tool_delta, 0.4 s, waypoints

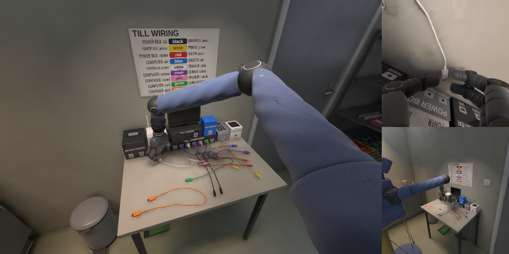R -193 654 699, -10 99 9, -70 0 -72, 21, tips 0 -23 158, 15 21 160, -15 21 160. Base. Head -17 32. Camera 1499, 0 54 84, 100 0 0

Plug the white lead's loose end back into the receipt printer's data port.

R506501540500502499499t500500500i500501500m500500500 B500500500
